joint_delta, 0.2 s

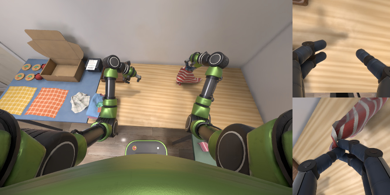R joints 18 18 109 45 -84 128, 637 -291 234, 36 10 -93, -66 -67 -33, 0, tips 0 -2 143, 12 3 146, -12 -1 144. L joints -4 16 106 46 -103 108, 566 95 172, 17 -10 -98, -3 -100 9, 51, tips 0 34 146, 12 -33 146, -12 -33 147. Torso joints 643. Base. Head 0 63. Camera 97 -1 829, 45 0 -89, 0 -100 0

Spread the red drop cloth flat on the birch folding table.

R483515558516470518500t500523485i500478487m500482489 L500500500500500500501i500499500m500500500 B500500500
